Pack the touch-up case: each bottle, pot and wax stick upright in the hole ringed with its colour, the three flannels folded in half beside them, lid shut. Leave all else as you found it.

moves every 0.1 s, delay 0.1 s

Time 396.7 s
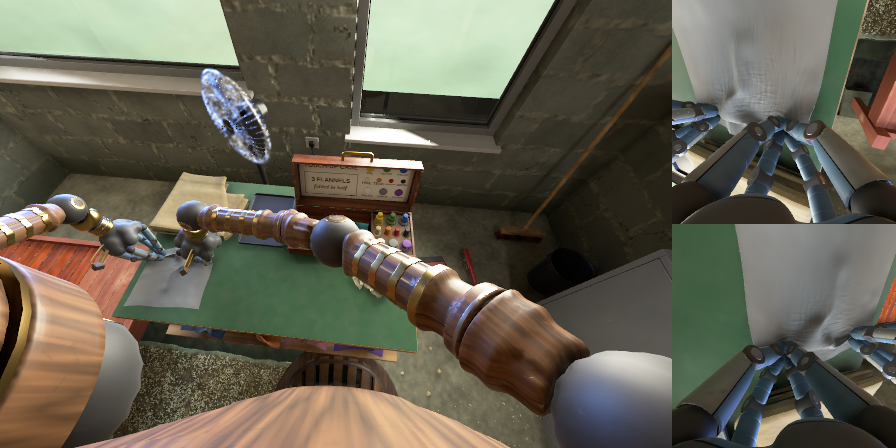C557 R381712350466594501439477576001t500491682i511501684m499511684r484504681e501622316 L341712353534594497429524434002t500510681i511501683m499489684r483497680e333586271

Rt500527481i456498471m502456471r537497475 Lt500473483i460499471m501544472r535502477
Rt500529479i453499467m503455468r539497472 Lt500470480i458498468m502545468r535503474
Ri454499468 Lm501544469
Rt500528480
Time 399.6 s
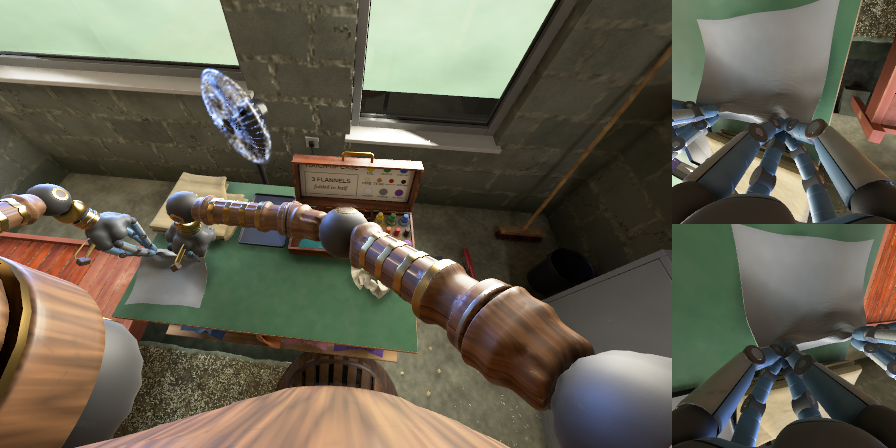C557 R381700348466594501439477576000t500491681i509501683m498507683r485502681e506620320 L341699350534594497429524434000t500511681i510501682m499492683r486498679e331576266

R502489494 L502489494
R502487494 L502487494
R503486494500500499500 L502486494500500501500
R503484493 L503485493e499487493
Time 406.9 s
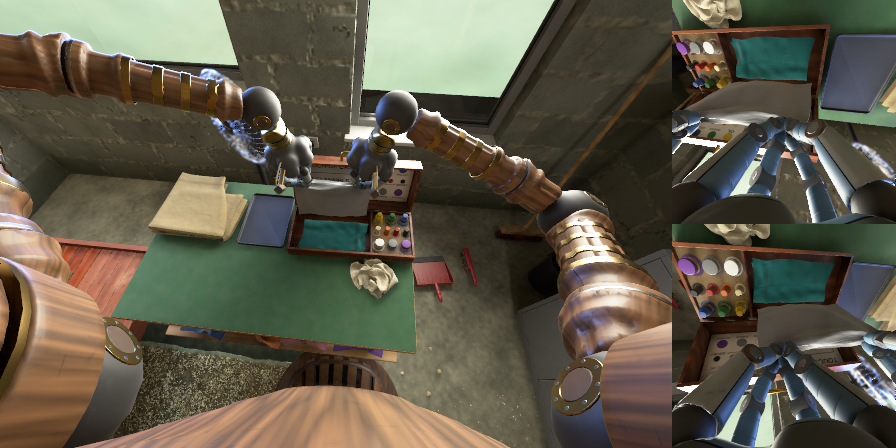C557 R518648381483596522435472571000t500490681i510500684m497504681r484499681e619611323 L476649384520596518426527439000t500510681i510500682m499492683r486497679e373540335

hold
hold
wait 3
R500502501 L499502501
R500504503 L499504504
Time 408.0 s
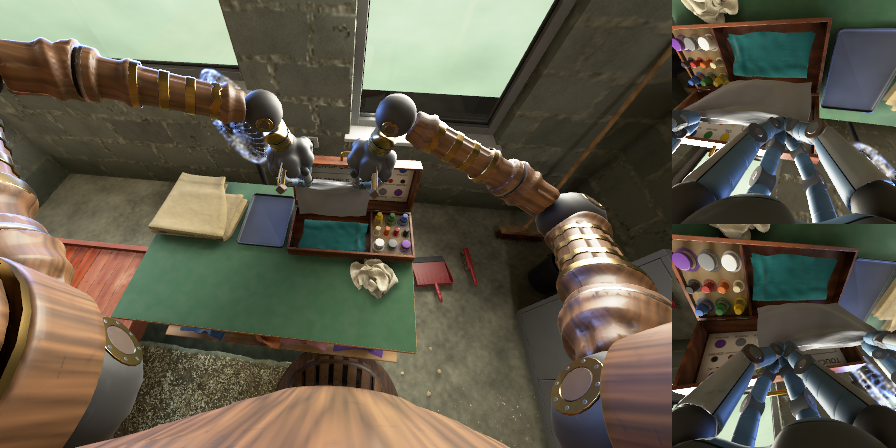C557 R518651383482596522435472571000t500490681i510500684m497504681r484499681e619612322 L476652387520596519426528439000t500510681i510500682m499492683r486497679e373542336

R500509505501500499500 L499509504
R500510504t500520489i469500483m503476486r526501485 L499510504501500500500t500483490i476500485m501527485r520503488e505506505
R500511503501500500500t500522487i465500480m503472483r529500482 L499511503t500480488i472500482m501531482r523503486
R500512502t500524484i462500476m503468479r532500478 L499512502t500478486i468500479m501534479r526503483
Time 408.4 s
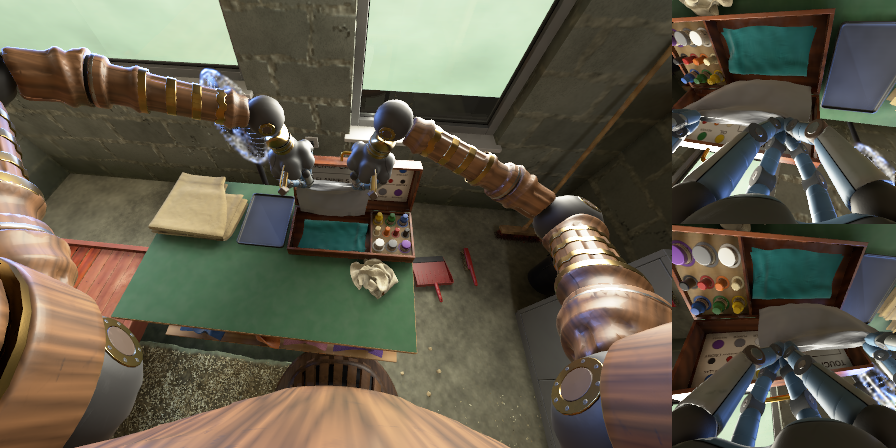C557 R518656386483596523435472571000t500491681i510500683m497505681r484500681e619614322 L476657389520596520426528439000t500510681i510500682m499492683r486497679e374545338

R499513502t500526483i459499473m503464476r535500476 L499513501t500476484i465500476m501538476r529503480
R499514501t500528481i456499470m503461473r538500473 L499514501t500473482i462500472m501541472r532503477
R499514500t500529480i454499468m503459470r540500471 L498514501t500471480i459500469m501544469r535503474
R500514500t500527482i458499472m504462474r537500474e500504497 L498513499t500476485i466499477m501536477r528502481
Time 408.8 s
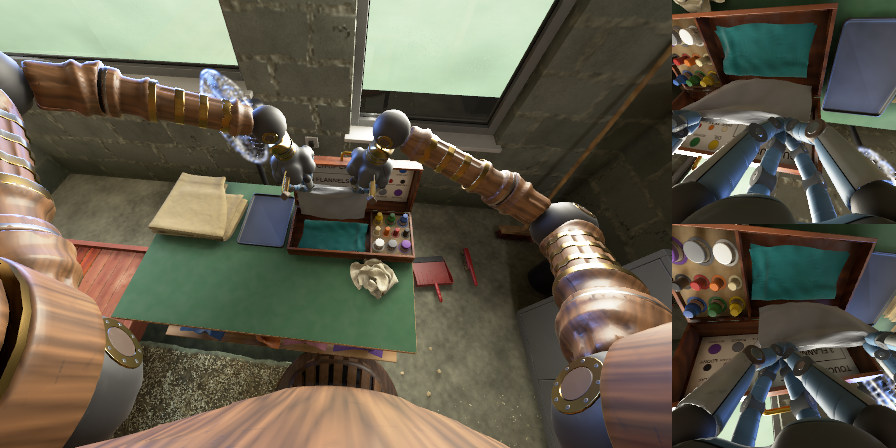C557 R518663387483596523435471570000t500491681i508501683m496505681r485498681e618617320 L476663390520596520426528439000t500510681i509500682m499492683r487497679e375550339

R499513497t500523485i464499477m504467479r530504480 L499512495500500500500t500479488i470500481m501532481r524503485
R499512494499500500500t500525483i460499474m504464476r533504477 L499511492499500500500t500484491i478500487m501524487r517503490e504506503
R498511490t500527481i457498470m504460472r536504474 L499511489
R498511487499500500500t500513492i480498488m504484489r517504490 L498511487499500500500
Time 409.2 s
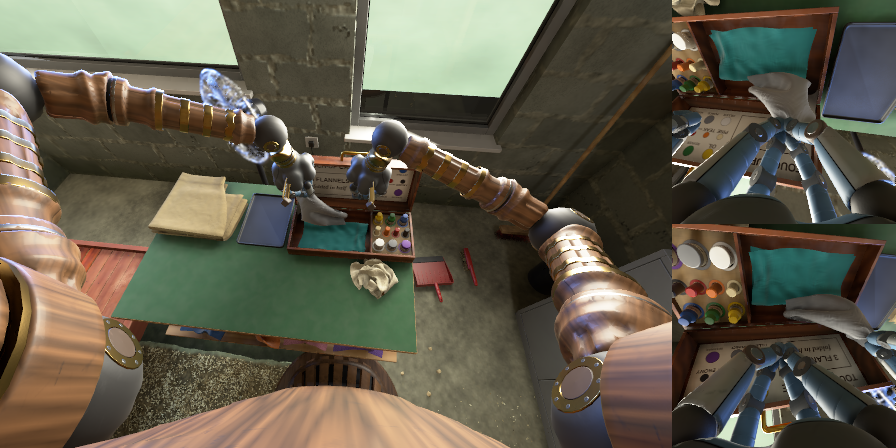C557 R518668386483596522435472571000t500491681i508502683m496505681r486496680e618620318 L476669388520596519426528439000t500510681i510500682m499492683r486497679e375553340

R498511486498500500500t500514491i480498484m504484486r520504488 L498511486498500500500
R498511486t500517490i477498482m504480483r523504486 L498511486
R498511486498500500500t500520487i469498476m504473478r529503481 L498511487499500500500
R499511487t500517489i472497480m503475482r525503484 L498511487498500501500
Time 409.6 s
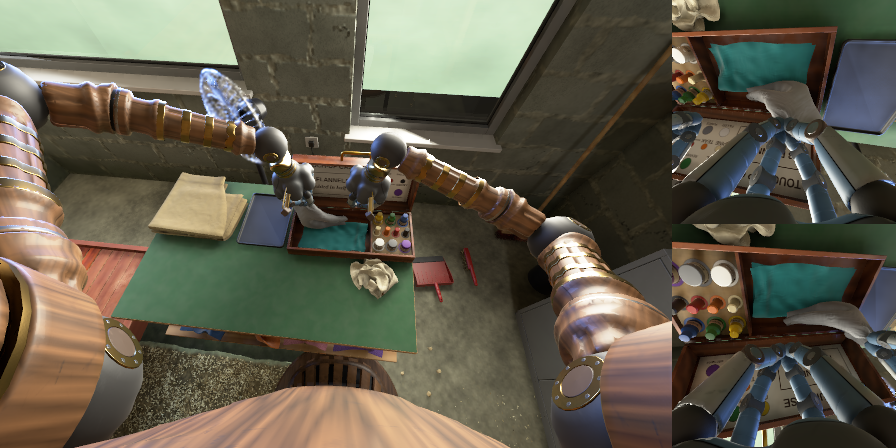C557 R518673380483596520435473571000t500493679i510503682m497508680r487498680e619623315 L475674382520596517426526438000t500510681i510500682m499492683r486497679e374556339

R499511488498500500500t500510493i482496488m503483489r516502490e501504495 L498511488
R499511488498500500500t500503497i492495494m503493495r506502496 L499511488498500500500
R499510488498500500500t500503498i493495495m503494496r505503497 L498510488
R498510488 L498510488498500500500e501506501
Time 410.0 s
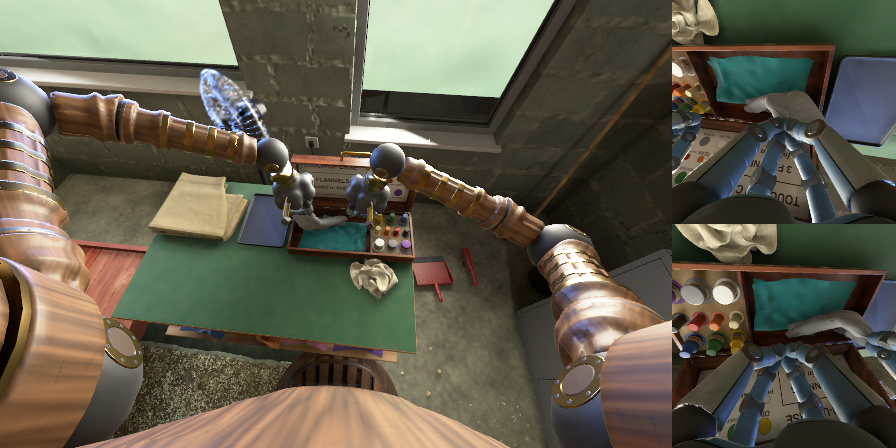C557 R518679375482597518435475572000t500492679i511503681m497509680r486498680e619626312 L475679377519597514426524438000t500510681i510500682m499492683r486497679e374560340

R498510488498500500500t500504498 L498510489e503505502
R498510489 L499510489498500500500
R499509490498500500500r506503497 L499509489498500500500
R499509489498500500500m503494496 L499509489498500500500
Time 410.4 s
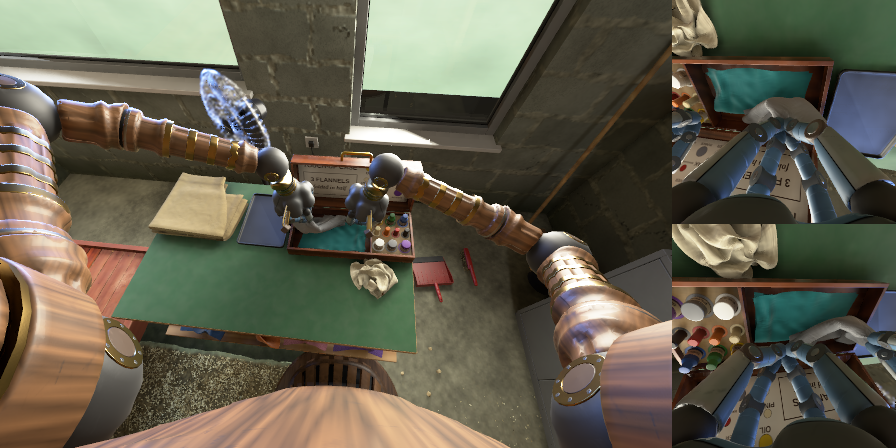C557 R517684370482597515436477573000t500492679i512503681m497509680r485498680e620629310 L475684373519597512426522437000t500510681i510500682m499492683r486497679e374563340

R498509490498500500500t500503498i492496495 L498508490498500500500
R498508491498500500500 L498508491498500500500
R499508491498500500500r505503497 L499508491498500500500
R499508491498500500500i492496496 L499508492498500500500
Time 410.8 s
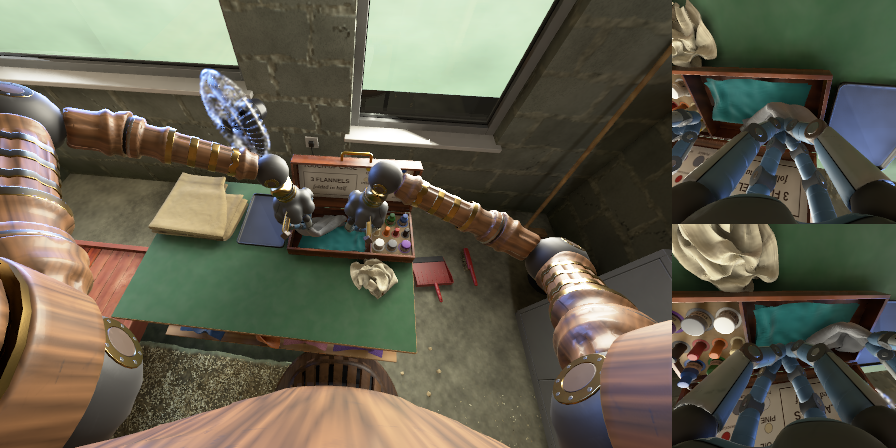C557 R517688366482598512436479574000t500492679i512503680m497509679r485499680e619632307 L474688369519598509426520436000t500510681i510500682m499492683r486497679e374566339

R499507492498500500500 L499507492
R499506493498500500500 L499506493499500500500
R499506494 L498506493498500500500
R499505494499500500500 L499505494
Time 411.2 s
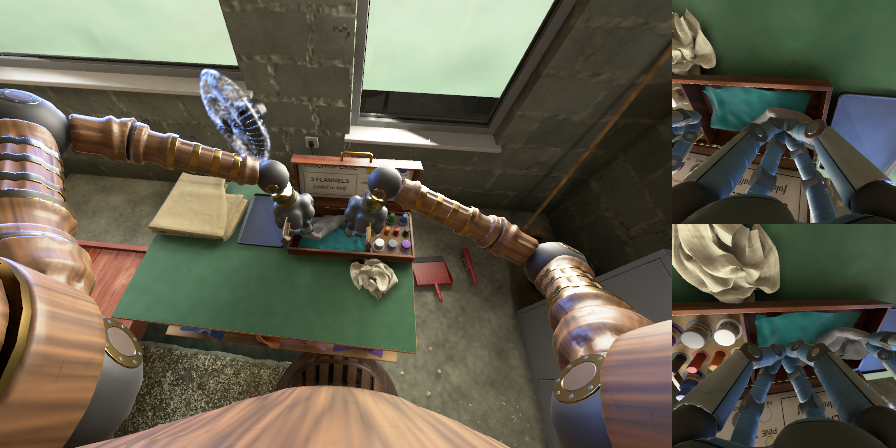C557 R517691363482598509436481574000t500492678i512503681m497509679r485499679e619634305 L474691366519598506426519436000t500510681i510500682m499492683r486497679e374569339

Ri493497496r505502497
R499500498
L499500499
Le504496503
Rm502494497
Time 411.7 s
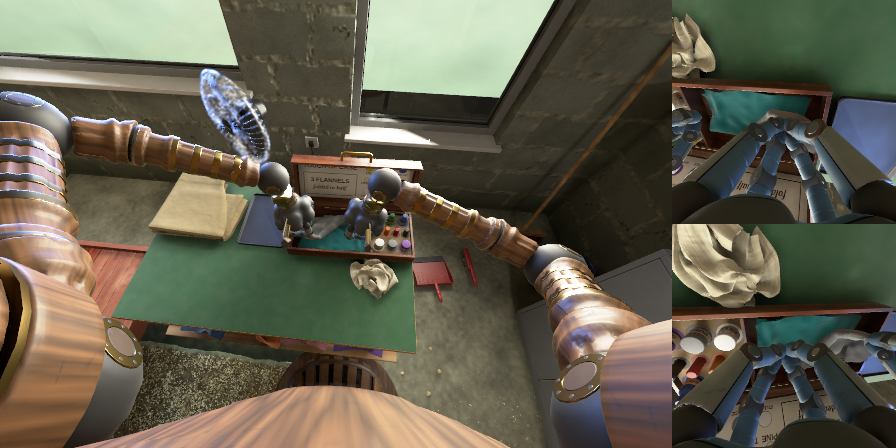C557 R517692362482598509436481574000t500492678i512503681m497509679r485499679e619635305 L474692365519598505426518436000t500510681i510500682m499492683r486497679e374570339

Rt500502498
L499499499
R500497498500500501500 L499495501
R501495497 L500492503
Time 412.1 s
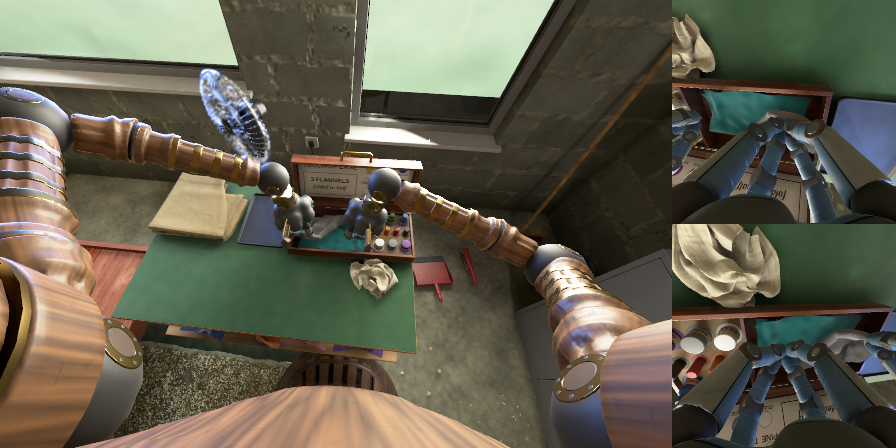C557 R517692362482598509436481574000t500492678i512503680m497509679r485499679e619635305 L474692365519598505426518436000t500510681i510500682m499492683r486497679e374568340

R502495497499500502500m502495497 L501490504
R502494497499500502500 L501488505
R502493497500500502500t500500499i496497497m502498497r503502498e506497498 L501486506
R502492496500500502500t500496500i502497498m502503499r500502499 L500486506
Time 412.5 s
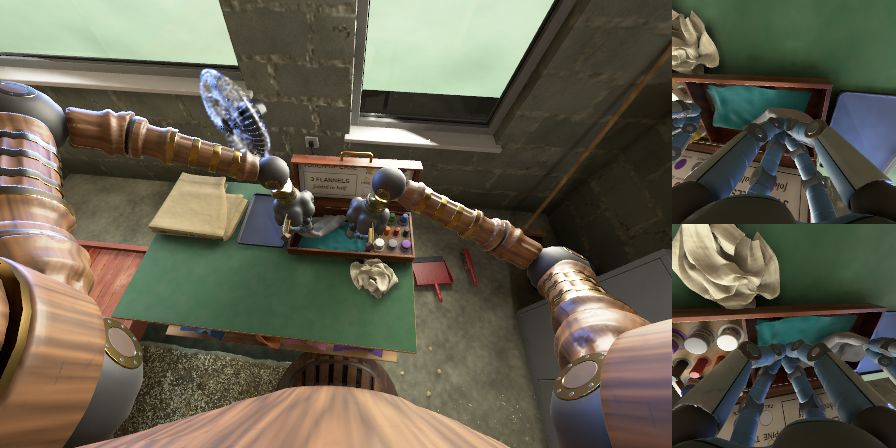C557 R517690361479597508436480574000t500492678i512503680m497509679r485498679e621635303 L474688367519598505426518436000t500510681i510500682m499492683r486497679e374565340

R502492495499500503500t500492500i506497499m502507500r497502500 L500484506
R502492495499500503500t500492500i506498499m501507500 L501482506
R503491495499500503500t500494501i505499500m500506501r497501501 L501482505
R502491494499500503500t500496500i504500500m500505500r497500500 L501481504
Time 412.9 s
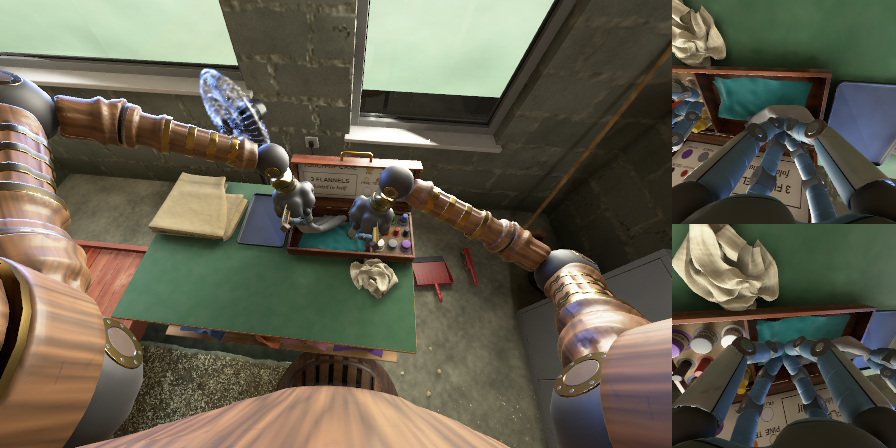C557 R519687359475597507437478575010t500485678i516500679m499514678r483500679e624634301 L475681370519598505426518436000t500510681i510500682m499492683r486497679e374561340

R502491494500500503500t500498500i502500500r498500500 L500480502e502486500
R502491494500499503500t500498500i502500500m501503500r498500500 L500479500e503485500
R501492494499499504500 L501477500e501485499
R501492494499500504500t500497501i503500500m501503501r498500500 L501477499e499485498
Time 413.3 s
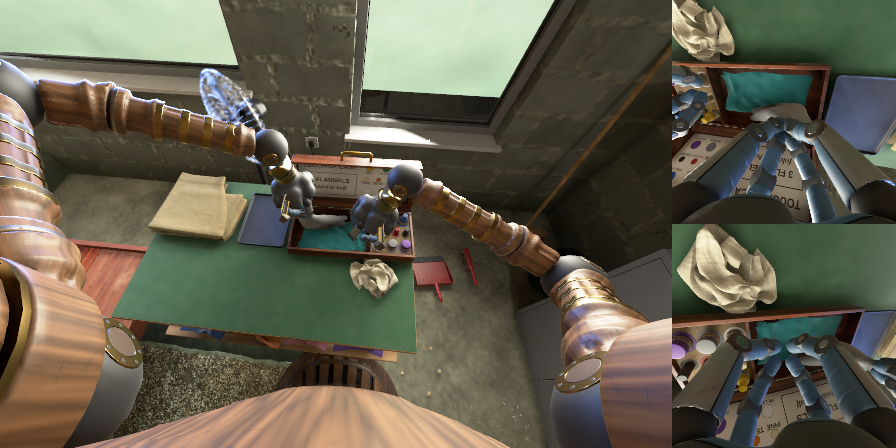C557 R520682357470595506438476574018t500481678i519500679m499519678r480500679e626635297 L476672372519598506426518436000t500510681i510500682m499492683r486497679e374554339

R501493493499500504500t500498501i502500500m500502500 L500476499
R501494492499500504500t500497500i503500500m500503500r497500500 L500475499
R500494493499500504500t500498500 L501474499
R500495493499500503500t500497500i502500500m500503500r497500500 L501475499e501484497
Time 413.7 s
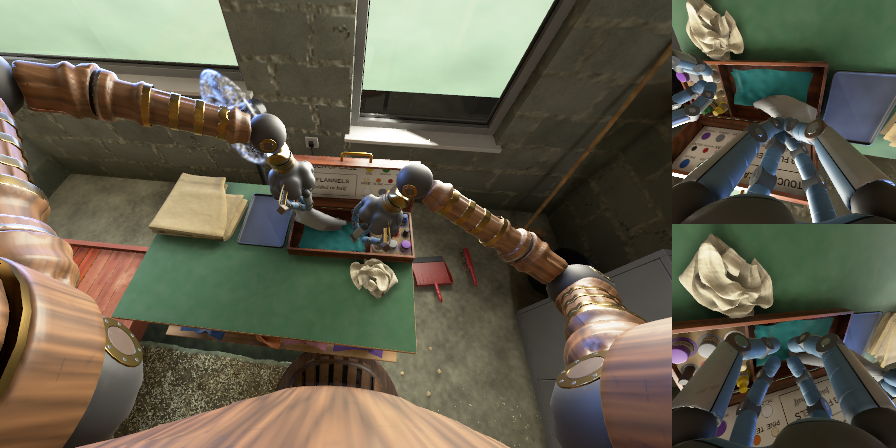C557 R520680354464593505439473575023t500478679i522500679m500522679r479500679e629636292 L476662372519598506426518436000t500510681i510500682m499492683r486497679e373548338

R499497492499500504500i502500500 L501475499e502483497
R499498492499499504500t500497500i503500500m500503500r497500500 L500475499
R499499492499498505500i502500500 L499475499499500500500
R499500492500498507500t500498500i503500500m500503500r497500500 L499476498499500499500
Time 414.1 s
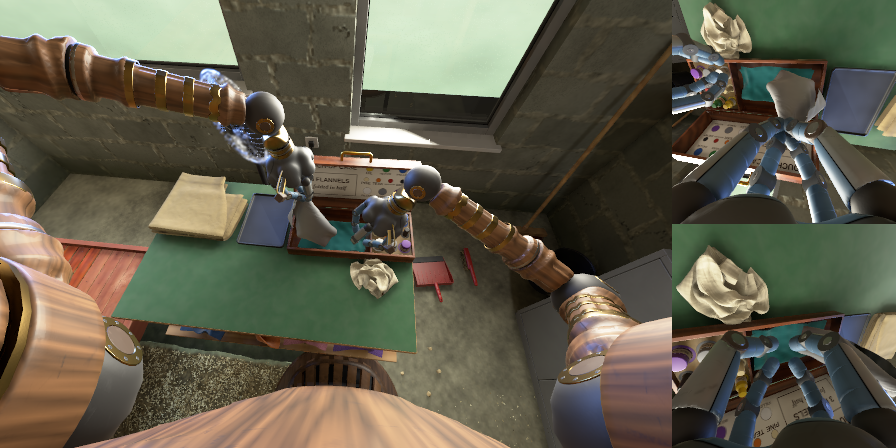C557 R520678351459591503441470575029t500475679i524500679m500524679r476500679e630638288 L477650372519598506426518436000t500510681i510500682m499492683r486497679e373540336

R499500492500498508500m500502500 L498476495498500498500t500483490i475500485m501527485r520503488
R498500492500498508500t500498500i502500500m500502500r498500500 L496475492497500498500t500484491i477500487m501525487r518503490e491490490
R497500492500497508500 L494476489497500497500t500483490i475500485m501526485r520503488e490490488
R497500492500497508500t500498500i502500500m500502500r498500500 L493479487496500497500t500480488i472500482m501530482r523503486e487494487
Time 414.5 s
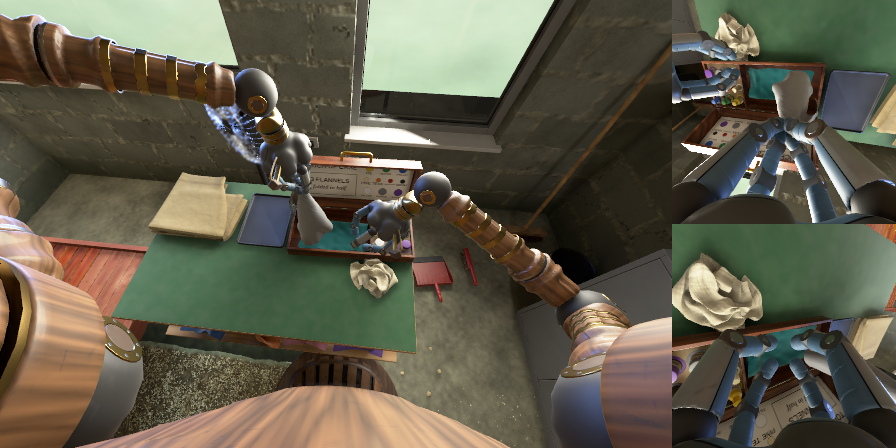C557 R520678348448586502442463573034t500473679i527500679m500527679r473500679e631642279 L476639370521598503426518435000t500510681i510500682m499492683r486497679e370535332

R497500492500498507500 L493484486497500497500t500478486i468499479m501534479r526503483e490498489
R496500492500498507500t500498500i502500500m500502500r498500500 L493489486498501498500t500475484i465499475m501537476r529502480e490499490
R496500492499497507500 L493493485498501499500t500477485i467499477m501535478r528502481e491499491
R496500493499498507500t500498500i502500500m500502500r498500500 L493495484t500483490i476499485m501526486r520502488e492497491
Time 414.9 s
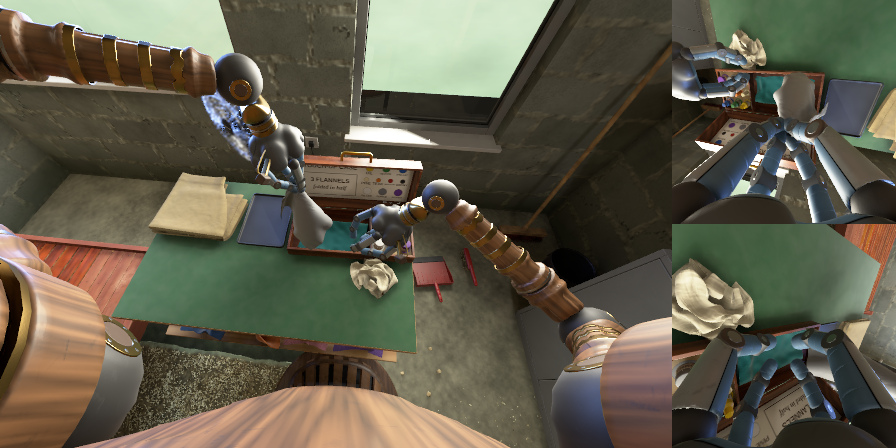C557 R518678345439579500444457571038t500471679i529500679m500529679r471500679e632645272 L474632364525597499427518435000t500511681i510501682m499492682r486498679e365533326

R496500493500498507500 L494496483t500484491i477499487m501524488r518502490
R497500493500498506500i502500500 L493497483m501524487
R496500493500498505500t500499500m500501500 L493498482
R495500494500498505500t500499500m500501500r499500500 L493498483i477499486
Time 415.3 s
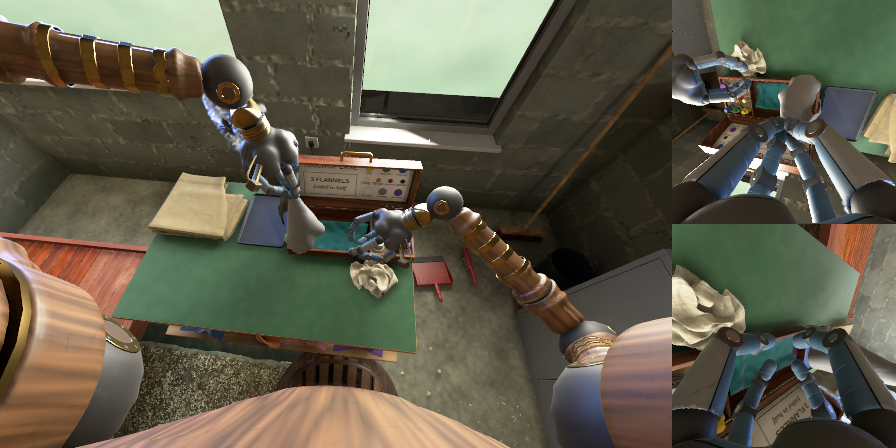C557 R516678342431572497447451569041t500469679i531500679m500530679r470500679e631648266 L471630357525597498426518435000t500511681i510501682m499492683r486498679e361531322

R496500495500499505500i501500500 L494498484
R497500495500499505500 L495499485
R497500495500499504500 L495499486
R497500495500499503500 L495499488e493505494
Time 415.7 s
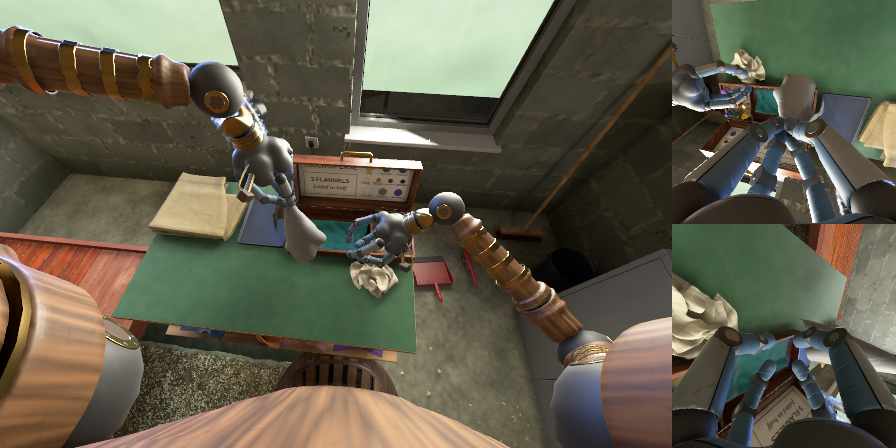C557 R515678340425566496449447568043t500468679i532500679m500531679r469500679e630650262 L469629350525597498426518435000t500511681i510501682m499492683r486498679e358530318

Le495508498
L498500497
hold
hold
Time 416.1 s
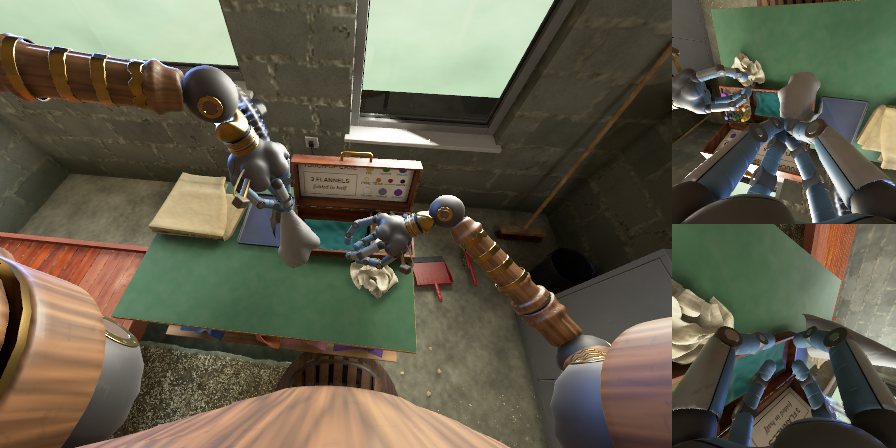C557 R514678339424564495450446567043t500468679i532500679m500531679r469500679e629651260 L468629348525597498426518435000t500511681i510501682m499492683r486498679e356531316

hold
hold
hold
hold
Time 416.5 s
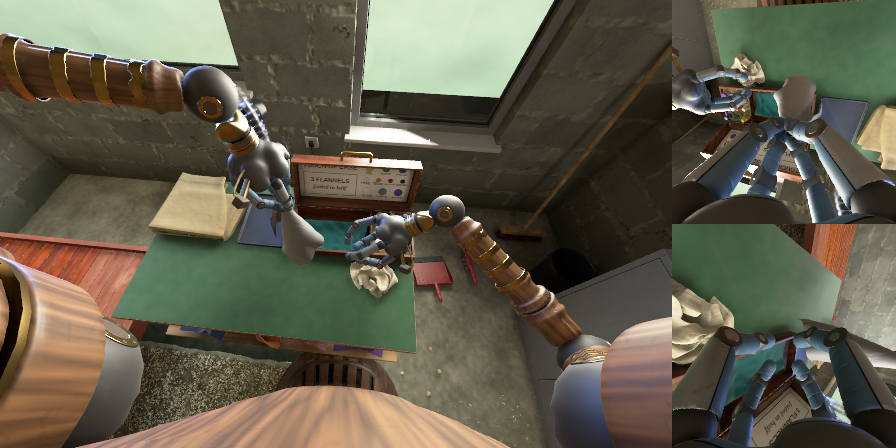C557 R514678339424564495450446568043t500468679i532500679m500531679r469500679e629651260 L468629347525597498426517435000t500511681i510501682m499492683r486498679e356531316

hold
hold
hold
hold
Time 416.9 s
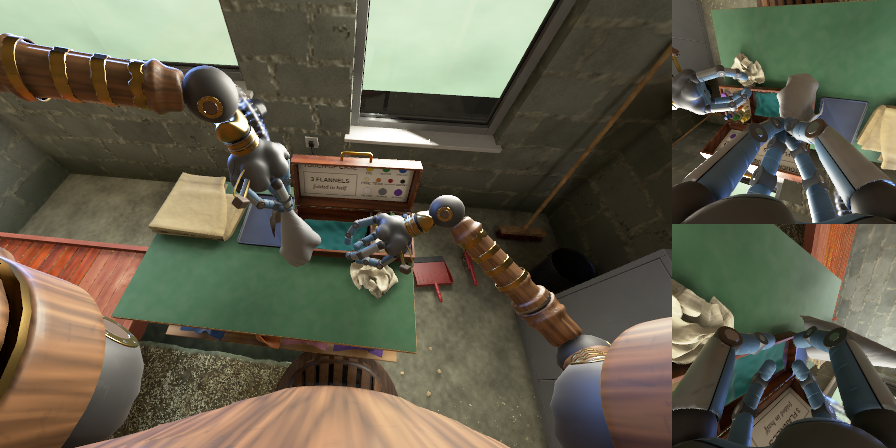C557 R514678339424564495450446568043t500468679i532500679m500531679r469500679e629651260 L468629347525597498426517435000t500511681i510501682m499492683r486498679e356531316

hold
hold
hold
hold
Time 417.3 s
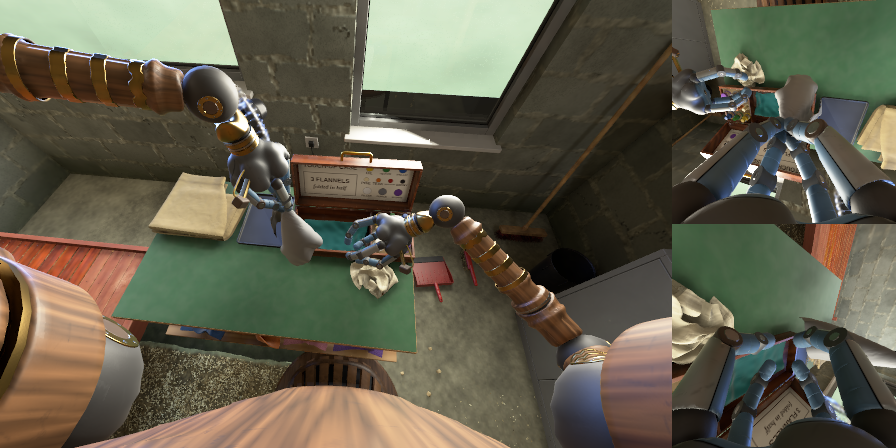C557 R514678339424564495450446568043t500468679i532500679m500531679r469500679e629651260 L468629347525597498426517435000t500511681i510501682m499492683r486498679e356531316

hold
hold
hold
hold
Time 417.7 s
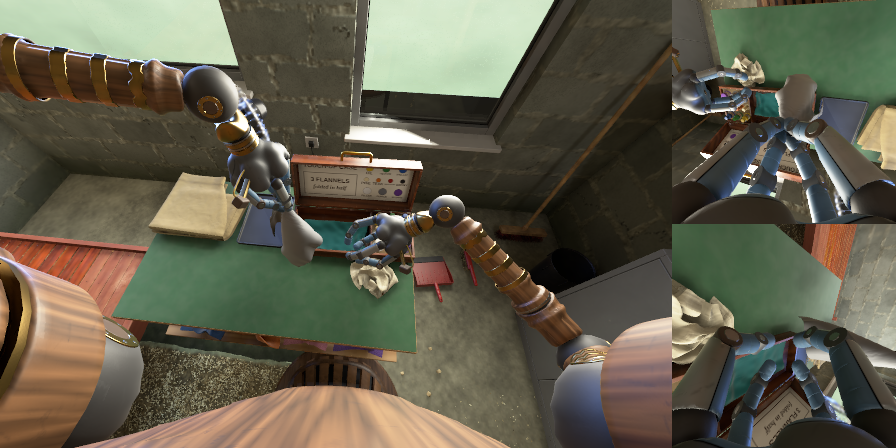C557 R514678339424564495450446568043t500468679i532500679m500531679r469500679e629651260 L468629347525597498426517435000t500511681i510501682m499492683r486498679e356531316

hold
hold
hold
hold
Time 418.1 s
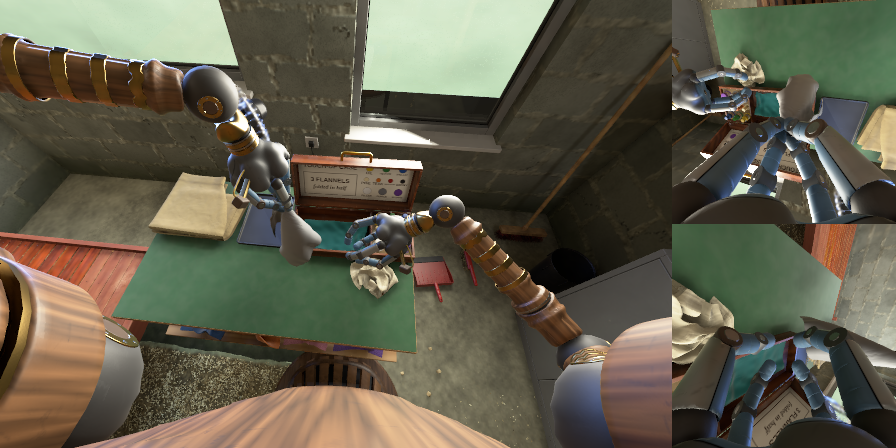C557 R514678339424564495450446568043t500468679i532500679m500531679r469500679e629651260 L468629347525597498426517435000t500511681i510501682m499492683r486498679e356531316

hold
hold
hold
hold
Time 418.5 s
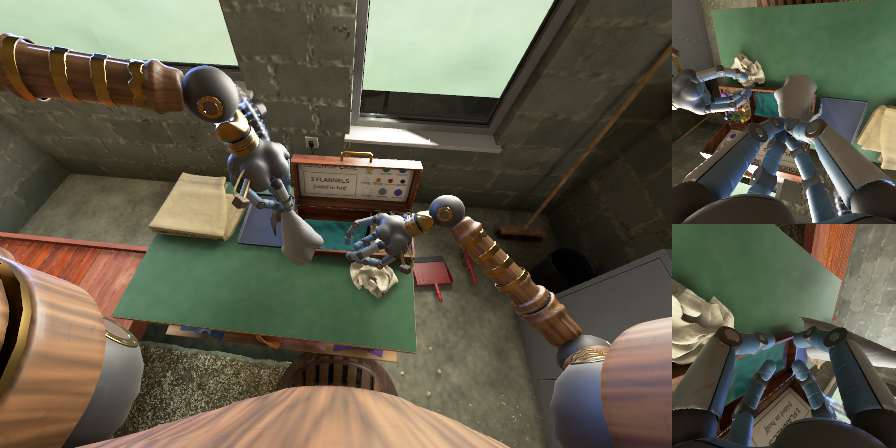C557 R514678339424564495450446568043t500468679i532500679m500531679r469500679e629651260 L468629347525597498426517435000t500511681i510501682m499492683r486498679e356531316

hold
hold
hold
hold
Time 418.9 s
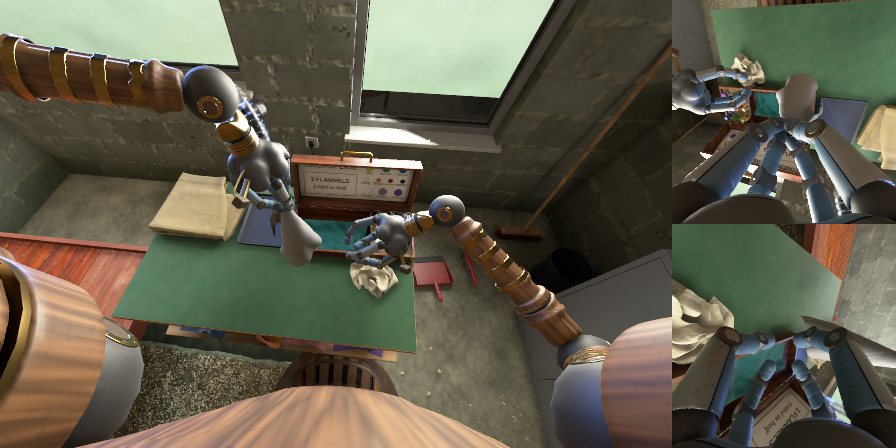C557 R514678339424564495450446568043t500468679i532500679m500531679r469500679e629651260 L468629347525597498426517435000t500511681i510501682m499492683r486498679e356531316

hold
hold
hold
hold
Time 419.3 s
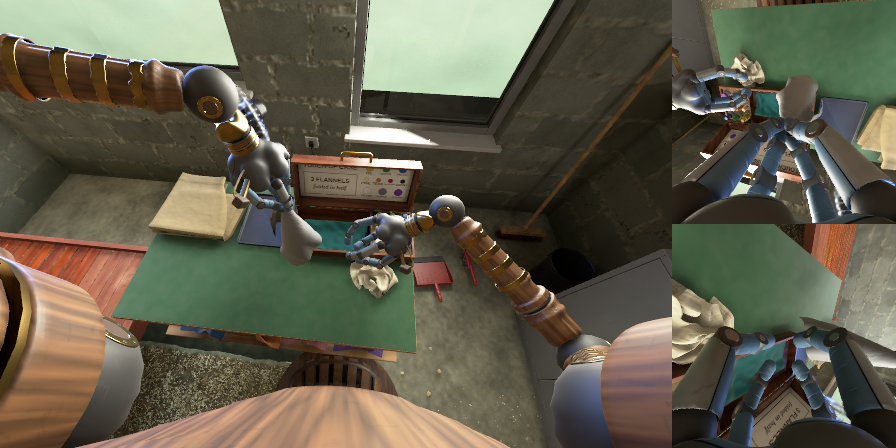C557 R514678339424564495450446568043t500468679i532500679m500531679r469500679e629651260 L468629347525597498426517435000t500511681i510501682m499492683r486498679e356531316

hold
hold
hold
hold
